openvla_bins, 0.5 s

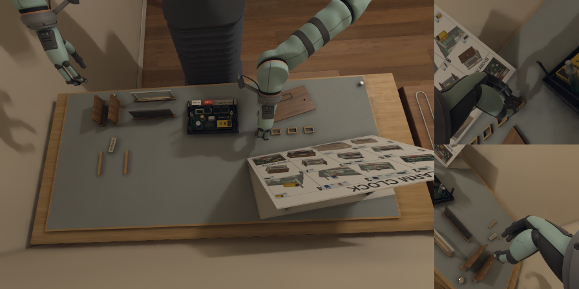R -358 -191 542, 5 26 96, 14 95 -27, 32, tips 13 17 105, 18 61 106, 3 62 105. L 140 -50 664, 5 27 96, -5 -96 27, 24, tips 12 -21 104, 18 -58 105, 4 -58 105. Base. Camera 682, -5 -26 -96

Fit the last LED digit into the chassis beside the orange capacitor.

128 128 128 128 128 128 101 128 128 128 128 128 128 128 128 128 128 128 128 128 128 128 34 128 123 128 128 135 128 128 135 129 128 128 128
